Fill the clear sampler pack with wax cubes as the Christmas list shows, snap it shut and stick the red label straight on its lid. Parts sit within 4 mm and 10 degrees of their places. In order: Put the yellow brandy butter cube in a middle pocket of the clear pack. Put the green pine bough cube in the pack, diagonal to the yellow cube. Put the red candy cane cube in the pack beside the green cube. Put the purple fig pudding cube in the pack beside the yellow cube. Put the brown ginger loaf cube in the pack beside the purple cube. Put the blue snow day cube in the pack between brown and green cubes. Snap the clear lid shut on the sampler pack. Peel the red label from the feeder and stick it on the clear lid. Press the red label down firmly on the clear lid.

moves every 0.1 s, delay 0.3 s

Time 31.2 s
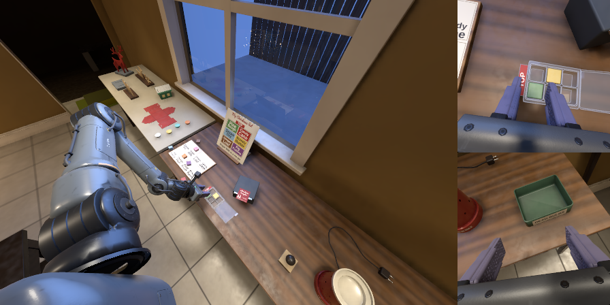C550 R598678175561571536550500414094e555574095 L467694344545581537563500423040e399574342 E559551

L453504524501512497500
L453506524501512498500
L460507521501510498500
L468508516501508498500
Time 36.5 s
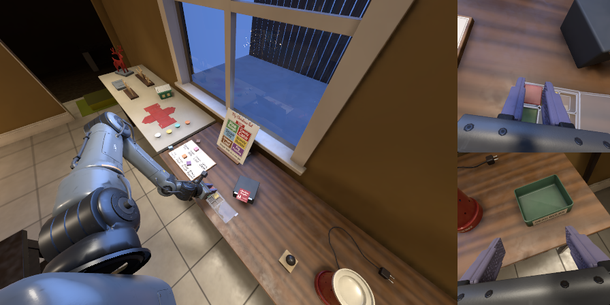C550 R598678175561571536550500414094e555574095 L478700349549576542565500424028e402585343 E559551

L500504500
hold
hold
hold
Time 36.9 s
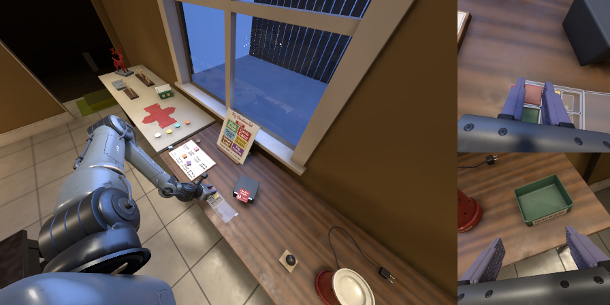C550 R598678175561571536550500414094e555573095 L478703349549576542565500424028e403588343 E559551

hold
L499493499
L496485500500499500509
L489477506500494500500
L482473513500488500510
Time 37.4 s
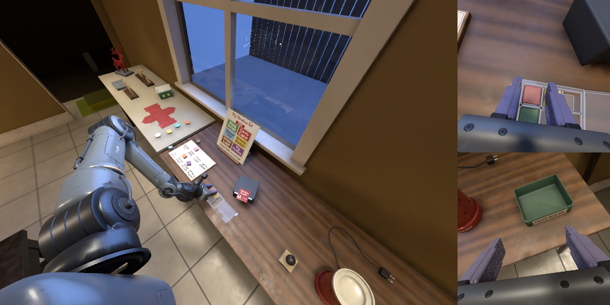C550 R598678175561571536550500414094e555573095 L478703349549576542565500424038e403588343 E559551

L475479524500481500500
L470489533499476500503
L468495536499474500500
L467497536500473500500
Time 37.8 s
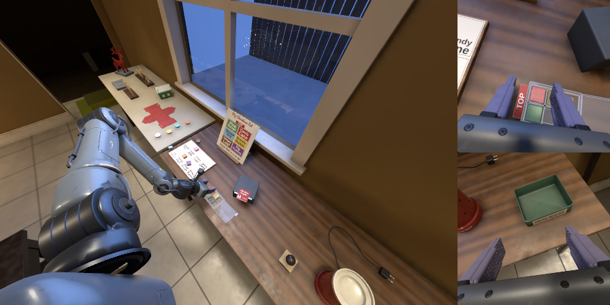C550 R598678175561571536550500414094e555574095 L473693351545576547572500431057e400579343 E559551

L467499536500472500500
L466501535500472501500
L466502535500473501500
L467503533500474500500
